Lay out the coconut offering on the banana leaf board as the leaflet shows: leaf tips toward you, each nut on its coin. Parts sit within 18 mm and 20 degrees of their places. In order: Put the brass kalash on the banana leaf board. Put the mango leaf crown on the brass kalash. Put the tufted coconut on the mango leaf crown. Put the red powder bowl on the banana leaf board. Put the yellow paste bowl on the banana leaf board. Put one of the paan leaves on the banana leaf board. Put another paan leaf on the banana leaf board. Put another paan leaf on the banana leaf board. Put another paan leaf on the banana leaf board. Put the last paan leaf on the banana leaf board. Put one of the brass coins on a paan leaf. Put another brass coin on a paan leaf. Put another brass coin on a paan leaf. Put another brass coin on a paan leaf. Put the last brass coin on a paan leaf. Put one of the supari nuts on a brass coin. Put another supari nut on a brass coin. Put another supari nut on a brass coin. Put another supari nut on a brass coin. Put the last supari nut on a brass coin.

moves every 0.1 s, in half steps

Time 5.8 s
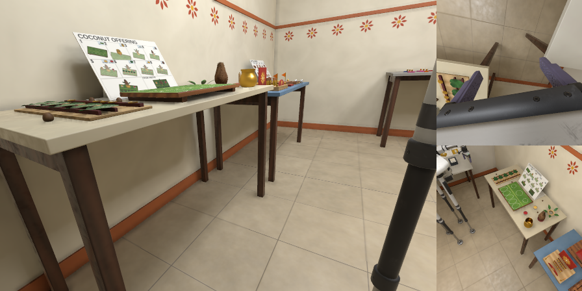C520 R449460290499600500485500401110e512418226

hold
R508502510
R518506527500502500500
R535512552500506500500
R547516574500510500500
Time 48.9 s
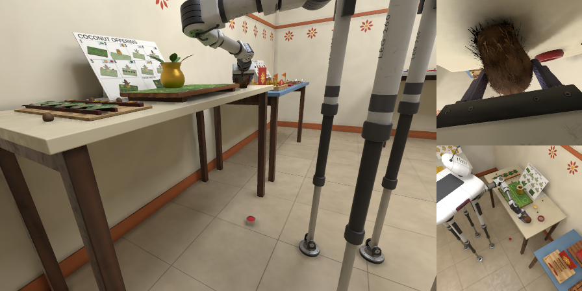C520 R535514560504557582400500505083e483460439

hold
hold
R500480500497498501500
R498458499496494499500
R497436498488486499500
R493428496481476499500
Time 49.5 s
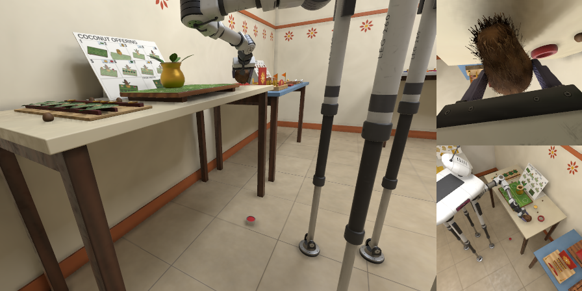C520 R534506560498562579400501497083e483453441

R494424494477472499500
R493426493475470498500
R491426492476470496500
R491424492474470495500
R489424491476470493500
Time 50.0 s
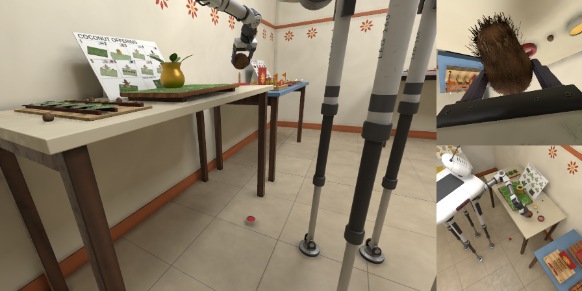C520 R532489558483576563404500473083e488432450

R491424489477468492500
R486426488477468492500
R486426488478470490500e524458521
R483426486479470488500e521470519
R479428484477468487500e520468513
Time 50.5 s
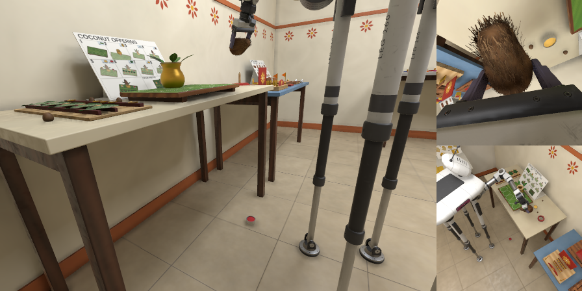C520 R529469555476589538416500446083e494420455

R473430479478468486500e515478510
R465436477481468485500e504500508
R451456469482470483500e494512498
R442478464481470482500
R438494459482468483500
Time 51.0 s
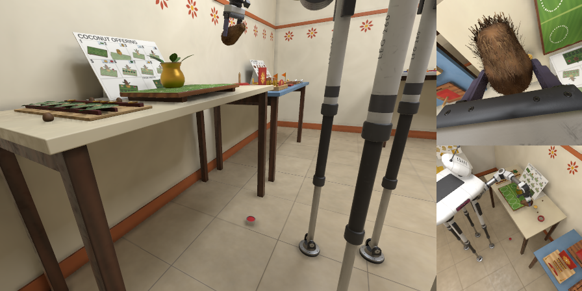C520 R518458547482597516434500425083e495418456

R440502457483468482500e487496472
R439508454484470480500e483500467
R440508453486470478500
R444508451488468478500
R446506452488468478500
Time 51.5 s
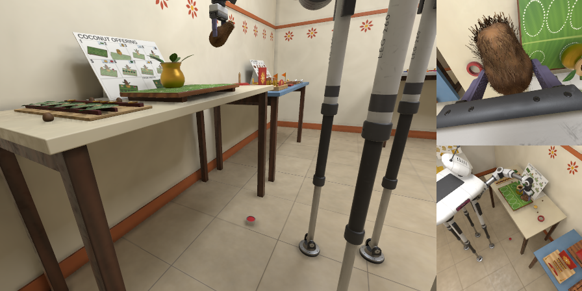C520 R503460536499600501457500410083e490420448

R446504452490470479500
R448506451491470477500
R448506451492470476500
R448506451494470477500
R448504451494470477500e487510455
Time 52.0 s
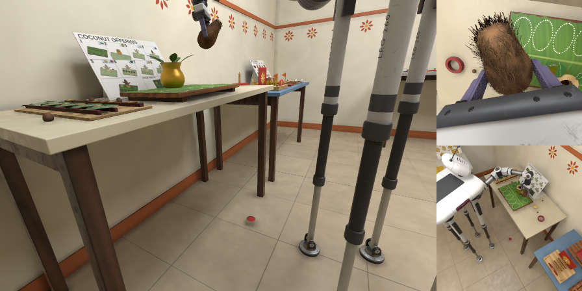C520 R489462523520598497483500401083e485426438

R448504451497468476500e486510452
R449504454498468474500e487516455
R449504454499470476500e488510456
R449506454499470476500e493502452
R450504452501470477500e493506450
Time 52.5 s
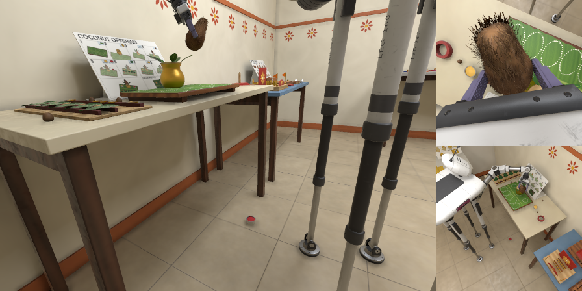C520 R476464511541591504511500401083e482428426

R449502454504470476500e492520451
R448504456505470474500e492528454
R448504456507470476500
R448504456507468476500
R448504456508468477500
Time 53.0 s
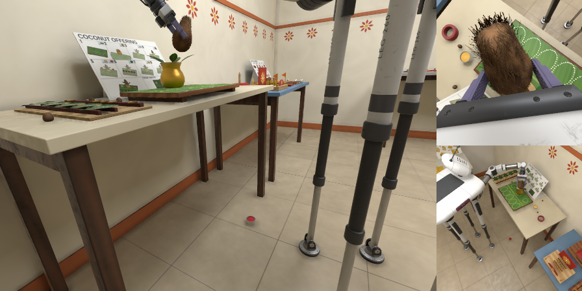C520 R462465500556580522538500407083e480434414

R447508457510470478500
R447512460513470477500
R449518461513470477500
R458528469513470480500
R472536481512472482500
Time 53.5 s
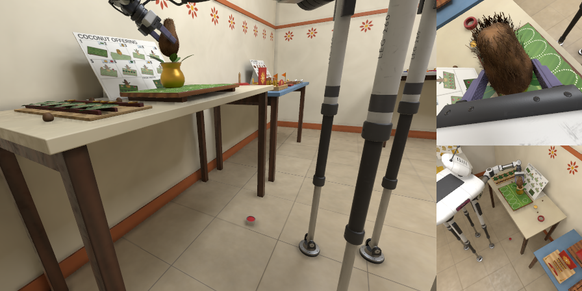C520 R450471490560565546561500421083e480445403

R493534500510478485500
R508526513508484491500
R513512513505492496500
hold
hold
hold
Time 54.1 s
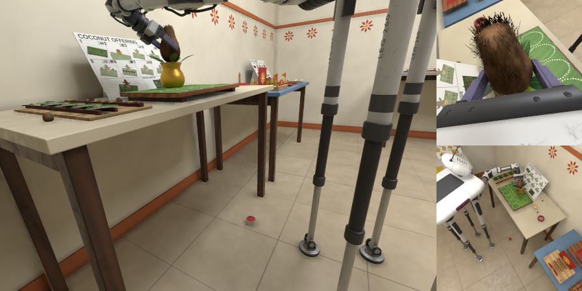C520 R451476492559559555568500427083e481452397

R496508507501500498500
R494516513
R494522513
R497518505
R499510502
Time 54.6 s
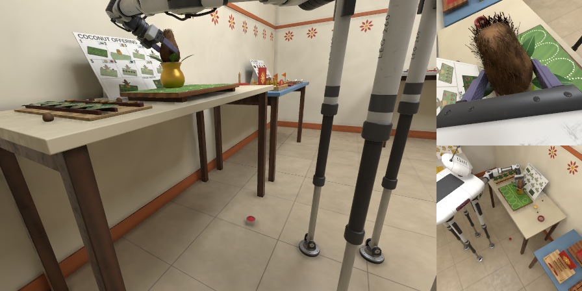C520 R450479494560558555568500427083e481454400

R499512502499500502523
hold
hold
hold
hold
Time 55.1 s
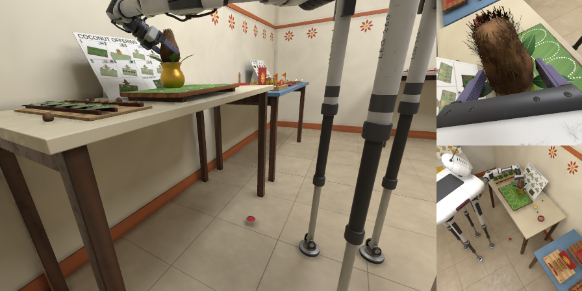C520 R450480494559558555568500427103e481454400

R500504500
hold
hold
hold
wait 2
R487486487
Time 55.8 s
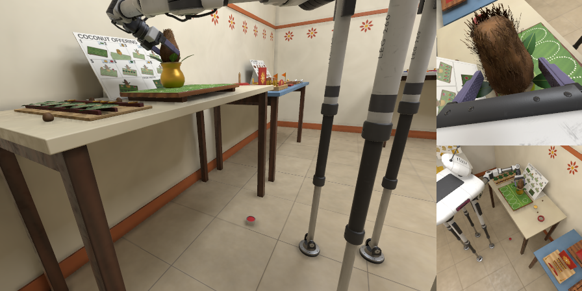C520 R450480494559559555568500427106e481454400

R473470468
R463450444499502502500
R464442428498504503500
R484442412494508506500e509454465
R513450405492512509500e517458439
